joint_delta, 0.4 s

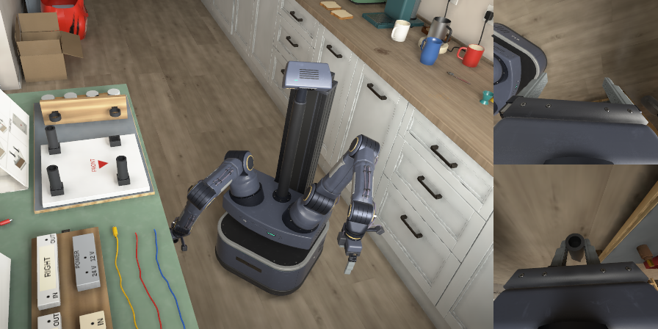R joints -8 82 -44 109 -26 6 -36, 295 -391 154, -24 -42 -87, 86 -51 1, 31. L joints 19 0 0 89 -19 84 101, 355 416 636, 0 0 -100, 87 50 0, 110. Torso joints 23. Base. Camera 1496 555 1879, -70 -35 -63, -51 86 9

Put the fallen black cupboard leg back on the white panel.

R541215573564473613414469
